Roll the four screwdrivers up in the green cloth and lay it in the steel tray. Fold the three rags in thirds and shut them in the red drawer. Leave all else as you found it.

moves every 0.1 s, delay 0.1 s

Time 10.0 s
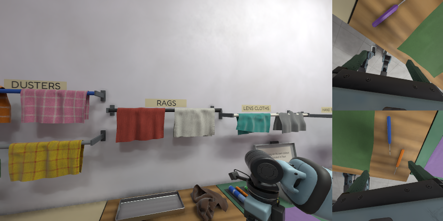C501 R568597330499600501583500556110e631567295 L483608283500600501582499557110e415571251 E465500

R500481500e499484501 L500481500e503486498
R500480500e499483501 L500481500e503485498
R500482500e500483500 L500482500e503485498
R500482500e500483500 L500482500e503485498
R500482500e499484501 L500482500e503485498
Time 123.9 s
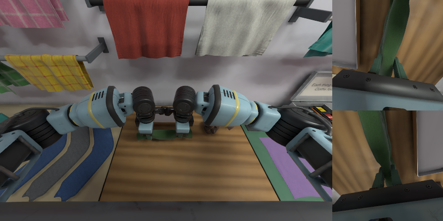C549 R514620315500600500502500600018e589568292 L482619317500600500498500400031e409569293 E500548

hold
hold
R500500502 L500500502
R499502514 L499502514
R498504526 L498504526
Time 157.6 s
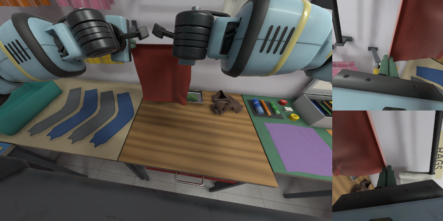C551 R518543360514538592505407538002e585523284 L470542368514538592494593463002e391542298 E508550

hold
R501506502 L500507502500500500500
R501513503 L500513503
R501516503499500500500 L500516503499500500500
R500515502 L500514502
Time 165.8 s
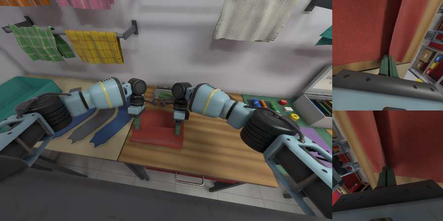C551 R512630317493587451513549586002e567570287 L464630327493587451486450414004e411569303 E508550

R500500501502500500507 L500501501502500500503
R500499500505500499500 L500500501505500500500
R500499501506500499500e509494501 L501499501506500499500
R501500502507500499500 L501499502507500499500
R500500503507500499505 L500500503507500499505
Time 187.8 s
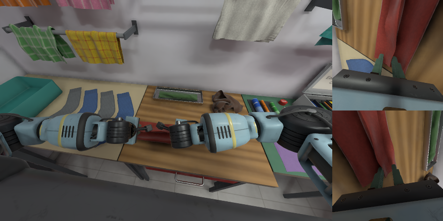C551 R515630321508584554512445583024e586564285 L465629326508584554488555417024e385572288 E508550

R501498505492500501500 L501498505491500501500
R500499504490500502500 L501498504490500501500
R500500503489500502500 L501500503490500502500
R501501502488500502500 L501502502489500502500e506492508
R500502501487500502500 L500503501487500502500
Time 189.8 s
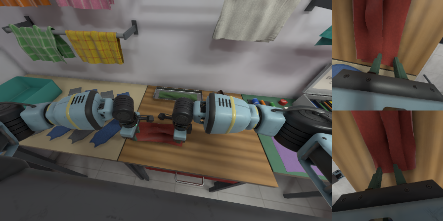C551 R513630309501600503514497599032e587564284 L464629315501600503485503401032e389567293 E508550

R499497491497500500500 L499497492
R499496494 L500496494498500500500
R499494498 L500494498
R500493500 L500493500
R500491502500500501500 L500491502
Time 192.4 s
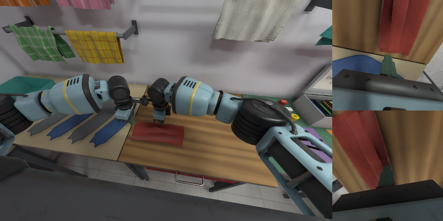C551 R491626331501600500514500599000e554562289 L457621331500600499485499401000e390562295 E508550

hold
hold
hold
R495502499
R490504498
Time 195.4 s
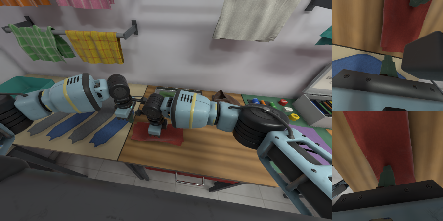C551 R489632316500600500514500599000e561566288 L457621332500600499485499401000e390561295 E508550

R514500497
R515501497
R515500498
R516499499
R516500499
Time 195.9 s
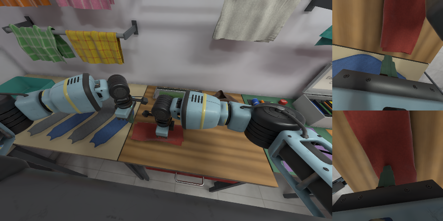C551 R497633315500600500514500599000e569565288 L457621332500600499485499401000e390562295 E508550

R516500499
R517500499
R518500499
R517500499
R517500499
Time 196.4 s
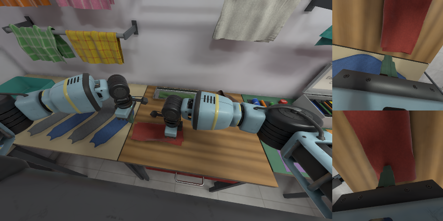C551 R507633314500600500514500599000e580565286 L457621332500600499485499401000e390561295 E508550

R517500499
R517500499
R517500498e515496496
R517500498e515495496
R516499498
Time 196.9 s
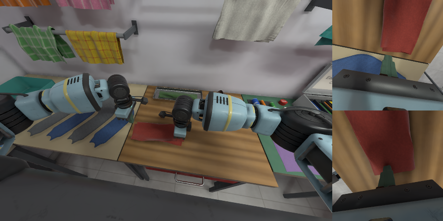C551 R515633314500600500514500599000e586564284 L457621332500600499485499401000e390562295 E508550

R515495497
R514490496
R514484495
R513482495
R508488496
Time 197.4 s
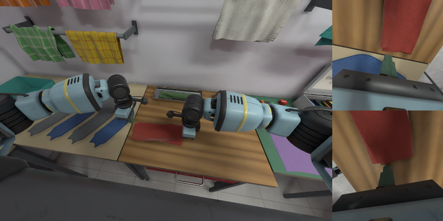C551 R523629312500600500514500599000e594562282 L457621332500600499485499401000e390562295 E508550

R502496498
hold
hold
hold
R508495500500500500510 L503496498500500500510
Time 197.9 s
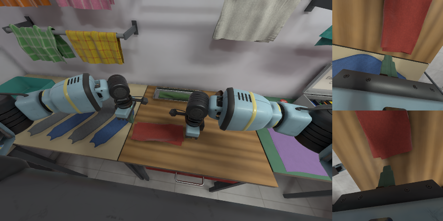C551 R525626311500600500514500599000e597560281 L457621332500600499485499401000e390562295 E508550

R516489499500500500515 L506492496500500500515
R523485498 L509488494
R526484497500500500512 L510486493500500500512
R529482497 L511484492
R531480498500500500510e525485485 L512484491500500500510
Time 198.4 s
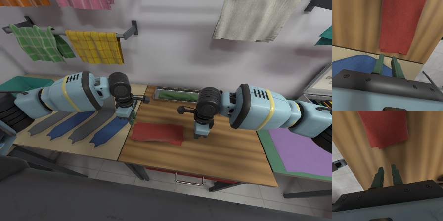C551 R534620310500600500514500599025e604557277 L460616329500600500485500401025e391560296 E508550

R532480498e525484484 L512484491
R531480497499500500509 L512484492500500500509e506491506
R530481497 L511485492
R528482498500500500506 L511485492500500500506
R524485498 L509488493
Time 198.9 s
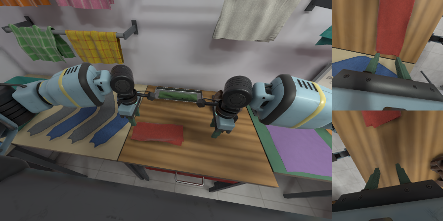C551 R552608309500600500514500599050e619549266 L467607324500600500485500401050e395556299 E508550

R518488498 L507489495
R510493499
R504498500 L501499499
hold
L500500500
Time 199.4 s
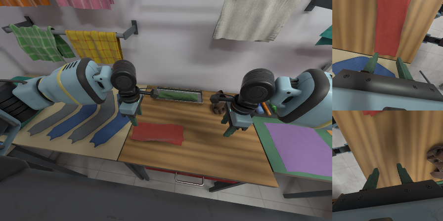C551 R559604308500600500514500599050e623547263 L469603322500600500485500401050e396555300 E508550

hold
B501498500
B503493500
B504488500
B506483500
B507479500
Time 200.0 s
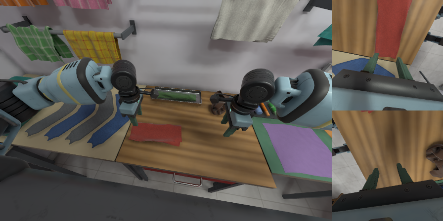C551 R559604308501600500514500599050e622547263 L470603322500600500485500401050e395555300 E508550

B509475500
B510472500
B511469500
B511466500
B512464500
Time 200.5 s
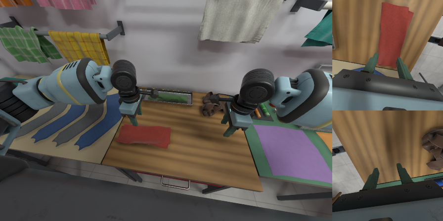C551 R559604308501600500514500599050e621547262 L470603322500600500485500401050e394555300 E508550

B513463500
B513462500
B513462500
B513463500
B512465500
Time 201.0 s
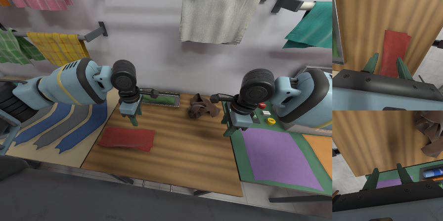C551 R559604308500600500514500599050e620547262 L469603322500600500485500401050e394555300 E508550

B511467500
B510470500
B510473500
B509476500
B507480500
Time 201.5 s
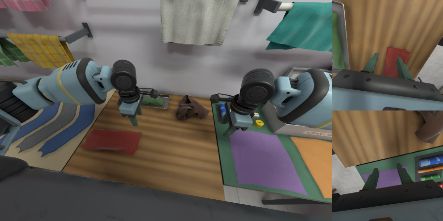C551 R559604308500600500514500599050e621547263 L469603322500600500485500401050e395555300 E508550

B505484500
B503489500
B502494500
hold
hold
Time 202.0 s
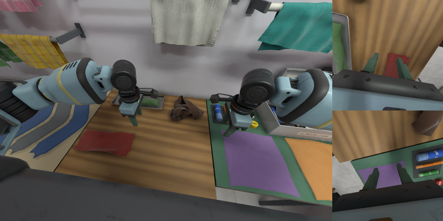C551 R559604308500600500514500599050e622547263 L469603322500600500485500401050e396555300 E508550

hold
hold
hold
hold
hold
E494498
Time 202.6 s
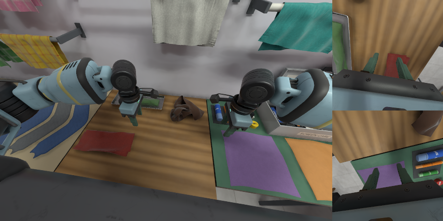C551 R559604308501600500514500599050e623547263 L469603322500600500485500401050e396555300 E508550

E476491
E455483
E446479
E458484
hold
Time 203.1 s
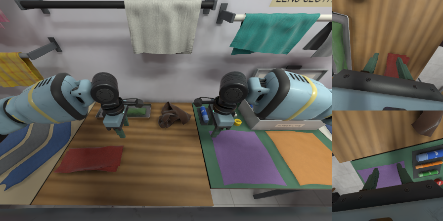C547 R544605316501600500497500600050e615548283 L454604315500600500502500400050e386556281 E498546

hold
hold
hold
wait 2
R499501501500504500500
R498502503500507500500
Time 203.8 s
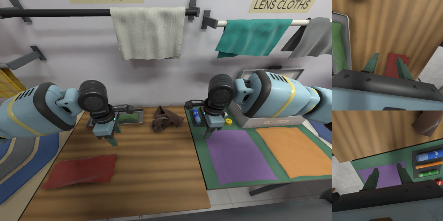C546 R540606318501600500492500600050e612549289 L450605312500600500507500400050e383556274 E495545

R497502504500509500500
R497502504500510500500
R497502504500511500500
R497502504500512500497
R496503505500512500500
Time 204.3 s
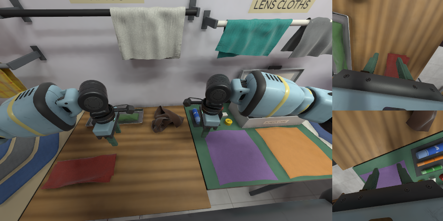C546 R538607320500600500509500600050e610550290 L450605312500600500507500400050e383556274 E495545

R496503505501513500500
R496503505501514500500
R496502505500514500500
R496503506500514500500
R495503506500515500500
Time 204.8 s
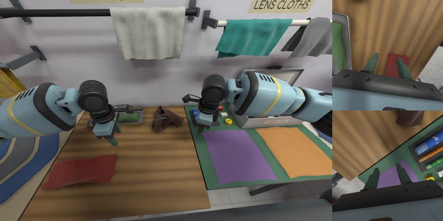C546 R536608323500600500533500594047e608551291 L450605312500600500507500400050e383556274 E495545

R495504506500516500500
R495504506500516500497e493499504
R496504506500517500497
R495503507501517500500
R495504507501517500500
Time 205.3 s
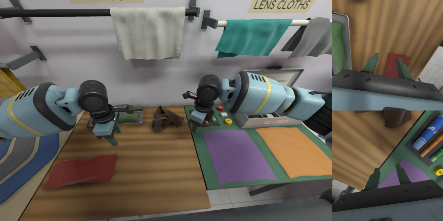C546 R534610326500600500559500580044e605552293 L450605312500600500507500400050e383556274 E495545

R495503507500518500500
R494504506500518500500
R494504507500518500500
R495504507500518500500
R495503507500519500497
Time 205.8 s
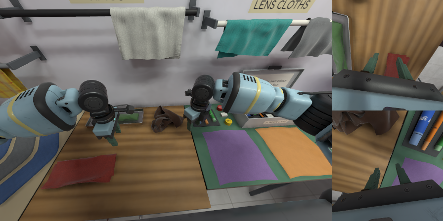C546 R531612330501600500583500556044e601554295 L450605312500600500507500400050e383556274 E495545

R494504507501519500497
R494504507501519500500e493500503
R495504507500519500500e492499504
R495504508500519500500
R495504507500519500500
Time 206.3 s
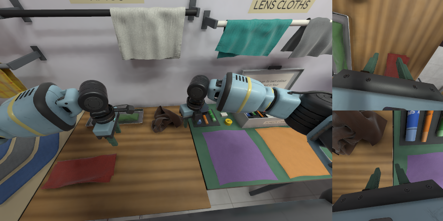C546 R528614334501600500598500520041e596555297 L450605312500600500507500400050e383557274 E495545

R494503507501519500500
R494504507501519500500
R494504507500518500497
R495504507500518500497
R495504507500518500500
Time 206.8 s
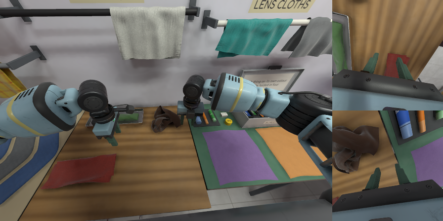C546 R524616338500600500599500486038e592557299 L450605312500600500507500400050e383556274 E495545

R495504507500518500500
R494504507500518500500
R495504507501518500500e493499502
R495504507501517500500
R495503506500516500500
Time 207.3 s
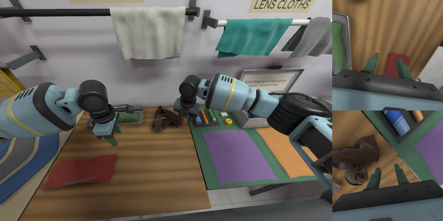C546 R522619341500600500590500456038e588558300 L450605312500600500507500400050e383556274 E495545

R495504505500516500497
R495503506501516500497
R495503506501516500500
R496503506500515500500
R496503506500514500500
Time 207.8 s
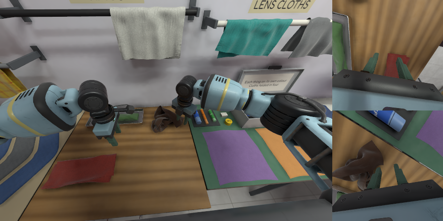C546 R519620345500600500573500431035e584559301 L450605312500600500507500400050e383556274 E495545

R496503505500514500500
R496503505500513500500
R496503505500512500500
R496502504500512500500
R497502504500511500500
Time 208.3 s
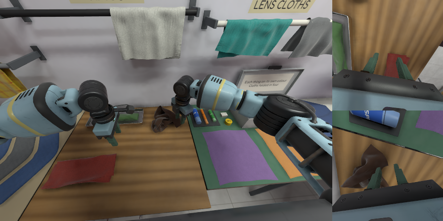C546 R517622348500600500551500414035e579561301 L450605312500600500507500400050e383556274 E495545

R498502504501510500500
R498502504501510500500e495498502
R497502503500508500500
R498501502500505500500
hold
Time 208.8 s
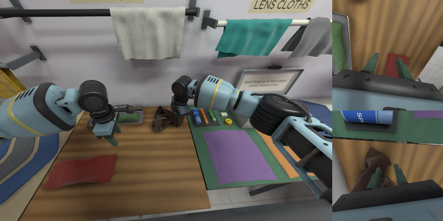C546 R515623349500600500536500407035e577561302 L450605312500600500507500400050e383556274 E495545

hold
R500506502500500500497
R500513504
R501515503
R501514502
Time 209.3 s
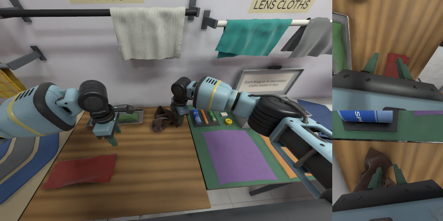C546 R515626350500600500534500406032e576562302 L450605312500600500507500400050e383556274 E495545

R500513501
R500512501
R500511500
R500510500
R500506500
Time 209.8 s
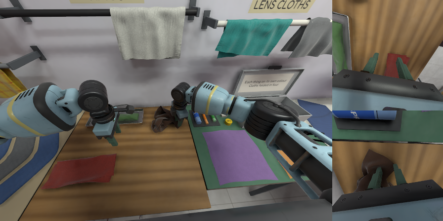C546 R516633351500600500534500406032e575566301 L450605312500600500507500400050e383556274 E495545

hold
hold
hold
R500502500
R500504501
R500504500
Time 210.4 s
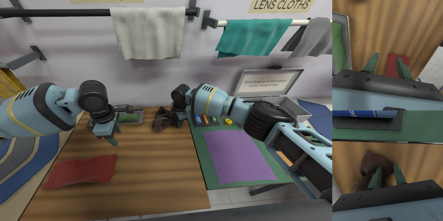C546 R515634351500600500534500406032e574567301 L450605312500600500507500400050e383556274 E495545

R500503500
R501503500500500500497
hold
hold
hold
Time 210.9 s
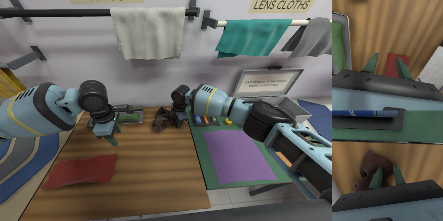C546 R515635351500600501534501406029e574567301 L450605312500600500507500400050e383556274 E495545

hold
R500503499500500499497
hold
hold
hold
R501503499499500500494
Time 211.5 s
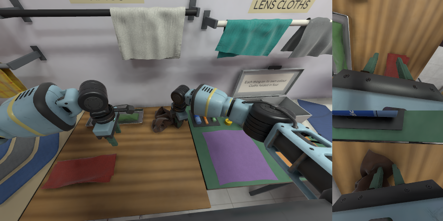C546 R515635351500600501534501406027e574567301 L450605312500600500507500400050e383557274 E495545

hold
hold
hold
R501503499499500499496
hold
hold
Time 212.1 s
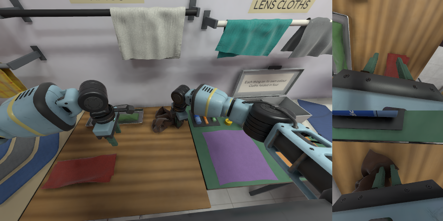C546 R515635351500600501534501406017e574567301 L450605312500600500507500400050e383556274 E495545

hold
R501503499499500500495
hold
hold
hold
R500503499500499499497
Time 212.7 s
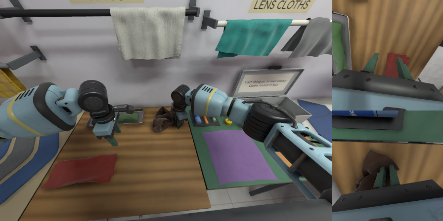C546 R515635351500600500534500406013e574567301 L450605312500600500507500400050e383556274 E495545

R500503499500499499505
R500503499500500500490
hold
hold
hold
